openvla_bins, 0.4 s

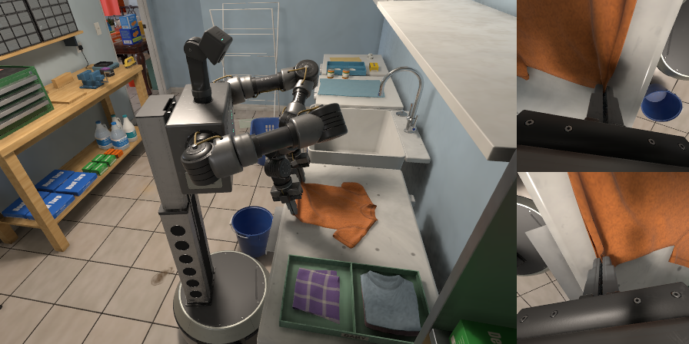R 139 153 1193, 34 81 48, 90 -13 -41, 3. L 195 31 1357, 34 81 49, -90 13 41, 3. Base. Camera 1713, -4 -81 -58

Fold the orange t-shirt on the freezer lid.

124 135 120 129 134 132 0 130 136 117 128 135 133 0 129 128 133
